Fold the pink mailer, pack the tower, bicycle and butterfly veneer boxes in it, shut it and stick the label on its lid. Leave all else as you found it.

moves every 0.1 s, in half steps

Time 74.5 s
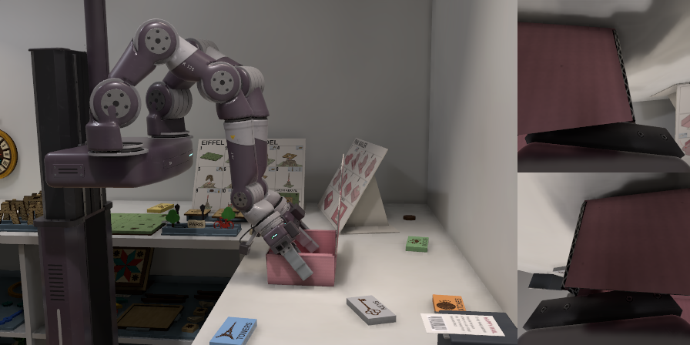C508 R527605558560576473519519596034e478494570 L537604618568573506516477596023e491494617

hold
hold
R499508496504498493490
R499502498506498493490
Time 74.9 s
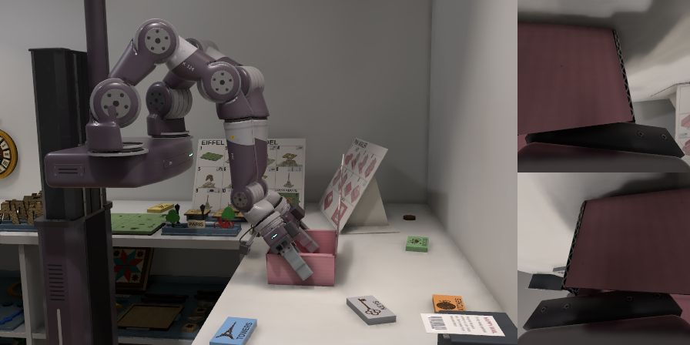C508 R527605558560576474519519596034e478493570 L537604618568573506516477596023e491494617

R499504498504498493490
R502506499500500494490
R500506500499498496490
R501506504497498495490
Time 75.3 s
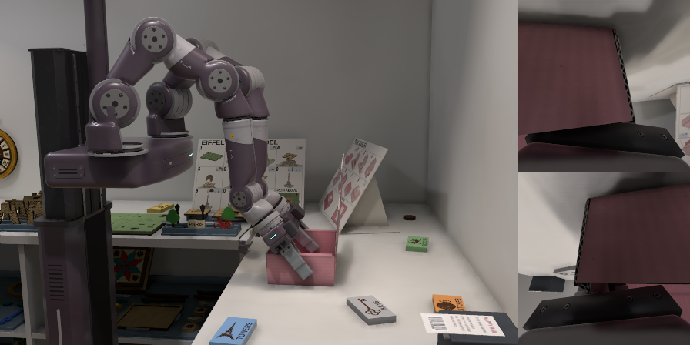C508 R527604557561576477518515597018e477493568 L537604618568573506516477596023e492494618

R501508502497500495491
R501508502495502497491
R501508502488502497492
R501510502484502498500
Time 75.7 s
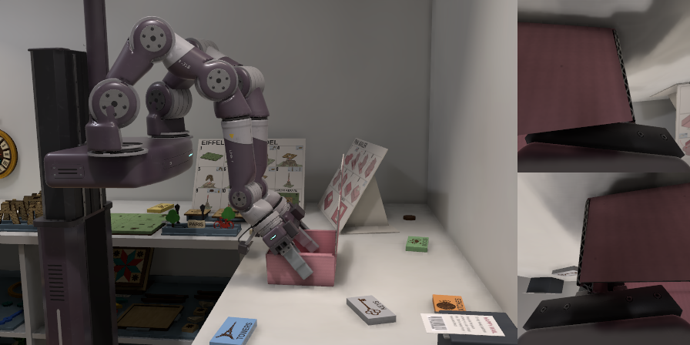C508 R527604558561576479518513598017e477493568 L537604618568573506516477596023e492494618

R502510501480502499500
R502512501475502500500
R502514501473504499500
R502514501473504501491
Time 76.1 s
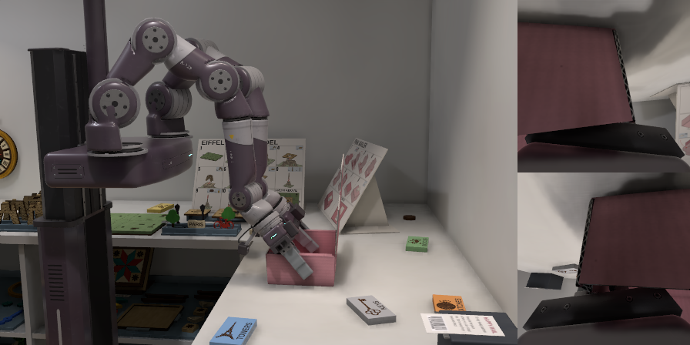C508 R527604557561575475516520597020e478493570 L537604618568573506516477596023e492494618

R502514501473504501490
R502514501473504499490
R501514502475504500490
R501514502475504500490
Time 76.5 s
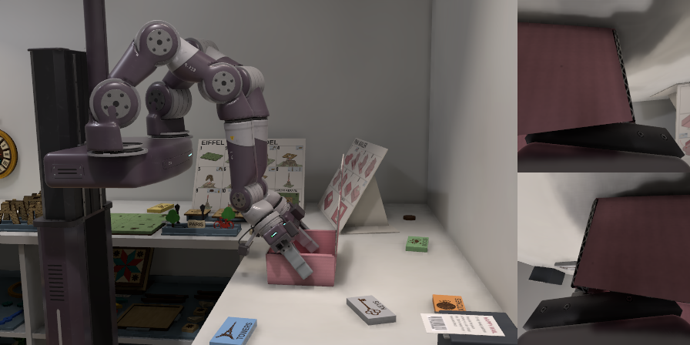C508 R527604557560574468516528595025e479494572 L537604618568573506516477596023e492494618

R501514502480504499490
R501514502484504500490
R501514502484504498490
R501514502484504498490
hold
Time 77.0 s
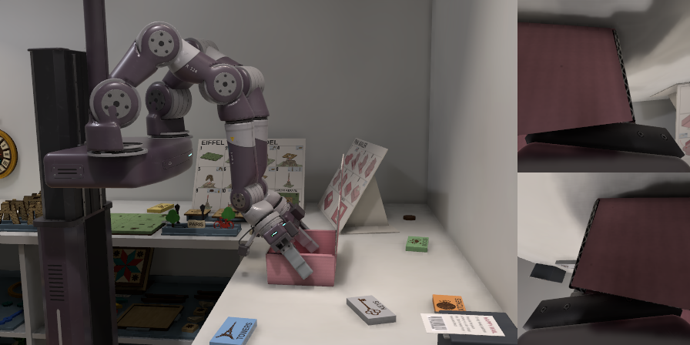C508 R527604557560573466516531594027e479494573 L537604618568573506516477596023e492494618

hold
R501518502492504498509
R502522501499504496500
R501524502505504495509
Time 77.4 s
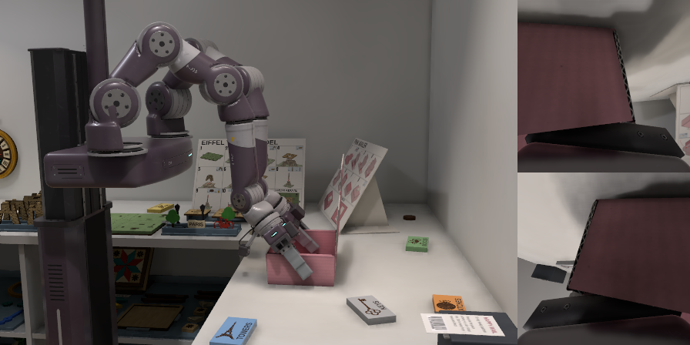C508 R527605557559573465517531594029e480495574 L537604618568573506516477596023e492494618

R501524502505502495500
R501522502504502493500
R503522503504502493510
R503522503504500493500
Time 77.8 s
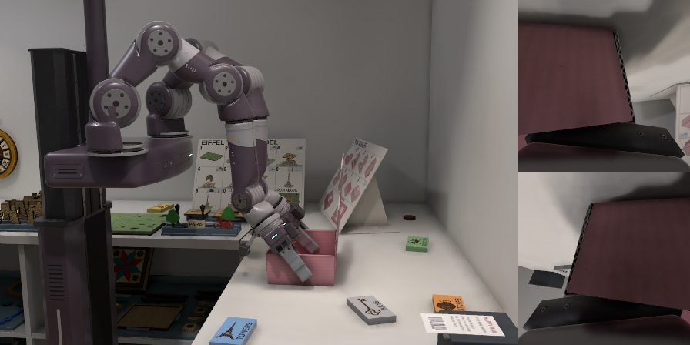C508 R527606558558576470517524596040e479495572 L537604618568573506516477596023e492494618

hold
R502518499498502491500
hold
R503518497498502491497
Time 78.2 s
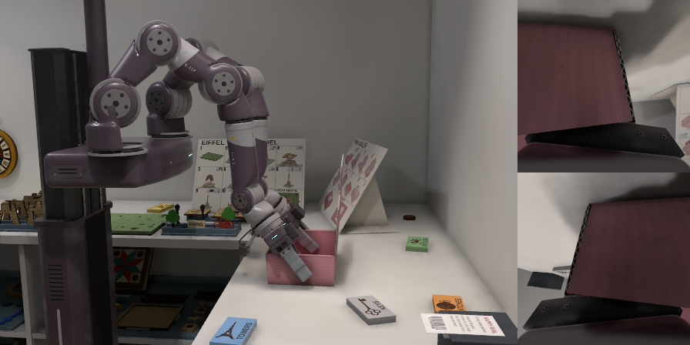C508 R527606558559576472516523596040e479494571 L537604618568573506516477596023e492494618

R503518497498502491496
hold
R503518497496502491497
hold
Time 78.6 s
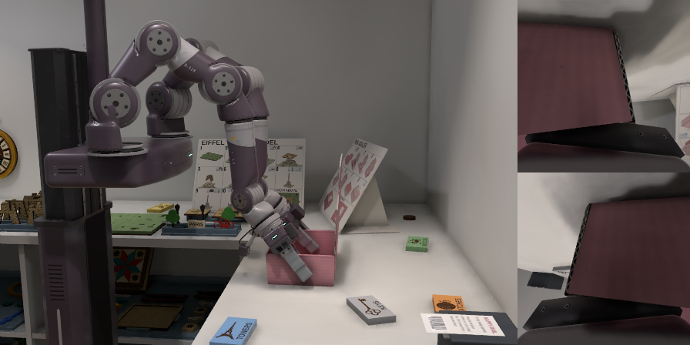C508 R527606558559576472517523596033e479494571 L537604618568573506516477596023e492494618

R503518497496502493497
hold
R503518497498502491500
hold
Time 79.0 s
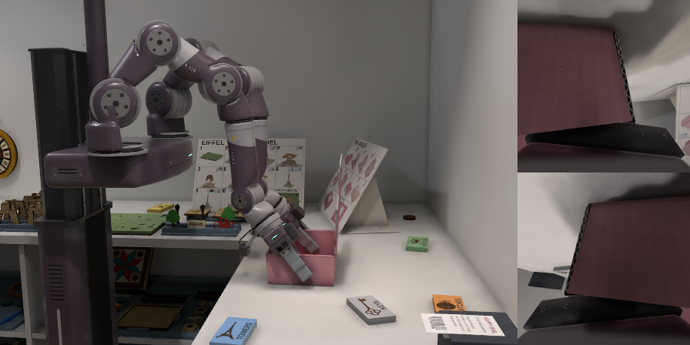C508 R527606558559576472517523596031e479494571 L537604618568573506516477596023e492494618

hold
R503496497496500493515 L501498504503498495522
R501470496496500493531 L501478504503498495538
R501424496498502491500 L502432507501498496500
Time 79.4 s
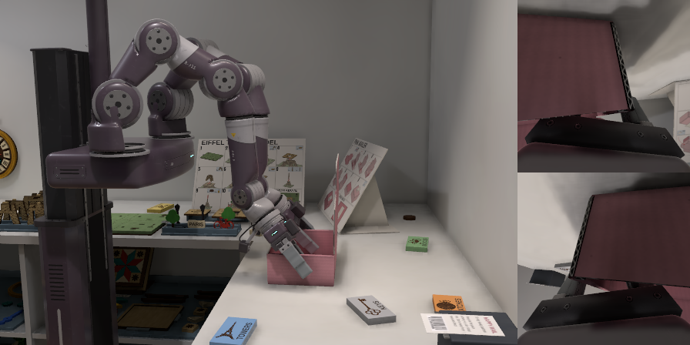C508 R527602557559575471518523596062e478492571 L538601618569572507515477596061e491492618

R490390489502508494532 L497394518495496497521
R460400465507530496500 L500406556479482501500
R435428442515550500500 L507440593461468506500
R427454433518562503500 L516464614450462508500
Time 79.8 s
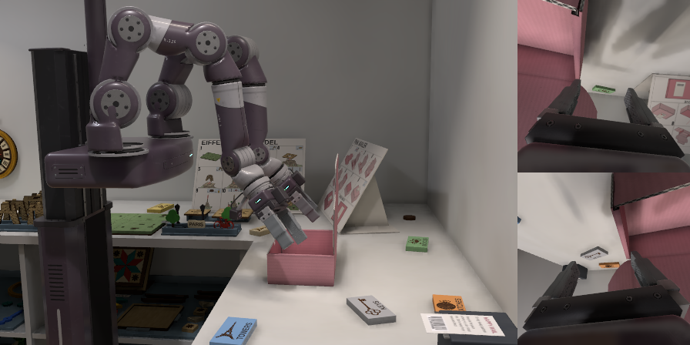C508 R519583550554576464537517591094e471472568 L538584629566575503503493600080e489473631

R421470432520566503500 L517478618448456509514
R416482435520568501500 L520482605446436515500
R413488438520568501500 L527480586449420520500
R409498445520566503500 L533486564460426527500
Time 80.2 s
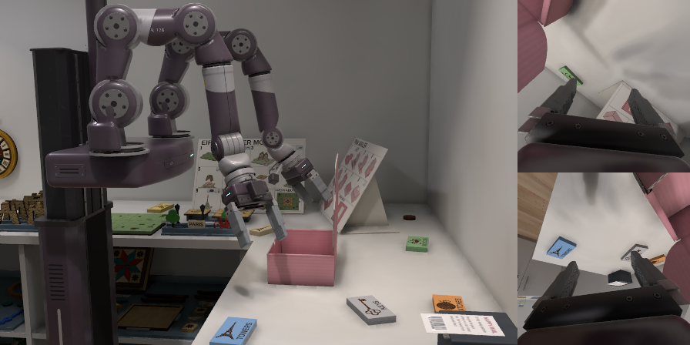C508 R500578535530584455580504560094e467463561 L544580654555584501451531581094e489467651

R409508453520566503500e488486468 L537494547473442532500
R409520462522568504500e488498466 L542500530482458539500
R409526470522568504500 L541502517487472542500
R406528473522566504500 L536504513487472540500
